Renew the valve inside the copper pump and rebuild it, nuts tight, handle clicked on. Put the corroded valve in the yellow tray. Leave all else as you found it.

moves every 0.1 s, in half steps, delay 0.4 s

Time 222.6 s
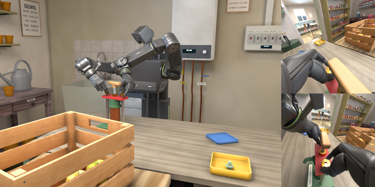C511 R453562585546586521546498411012t513520605i513551605m506538552r492535547l482535542e406532668 L477562572468587462426503567012t513480604i513449605m505462552r492466548l482466544e542495613

hold
R503498504499512502500 L503500499500514500500
R503498504499526502500 L503500499500528500500
R502498505499546502500 L505500498500546500500
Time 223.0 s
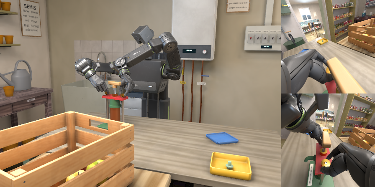C511 R453562585545586524550498414012t514520605i513551605m506538552r492535547l482535542e408533666 L477562572470587460422502563012t513480604i513449605m505462552r492466548l482466544e539494614

R501498507500562500500 L505500498500562500500e571498485
R500498509500574500500 L504500497500574500500e593514474
R499498511500582500500 L504498497502582501500e611544457
R501498512500586500500t500514496r499501500 L504498497502586501500e618562452
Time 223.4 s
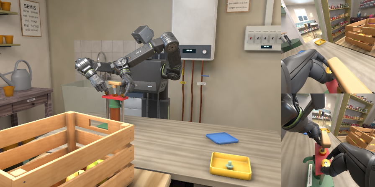C511 R453562585546587519542498409012t513520605i513551605m506538552r492535547l482535542e406532668 L477562572467587463429502570012t513480604i513449605m505462552r492466548l482466544e541493614

R502498513500586500500 L502498496499588502500
R504498514500584500500e537412511 L502498496499588502500e599568471
R502498513500586500500e538444493 L501498498499586502500
R503498511497588501500t502511497e539466478 L501500498500586500500
